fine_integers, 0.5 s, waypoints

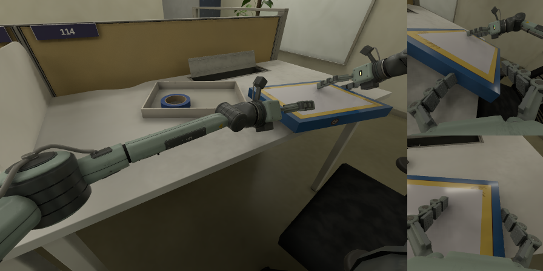R 508 -824 46, 78 -8 -62, -24 -95 -18, 116. L 438 -505 59, 6 -97 -22, -80 -17 57, 114. Camera 145 -42 318, 71 -39 -59, -48 -88 0
50810,-82392,4607,-27381,4653,-13395,11600,43789,-50455,5871,16679,-7909,7145,11448

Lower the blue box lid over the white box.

53248,-78588,9710,-27424,5113,-13381,11600,46550,-47387,11095,17054,-8030,7395,11375
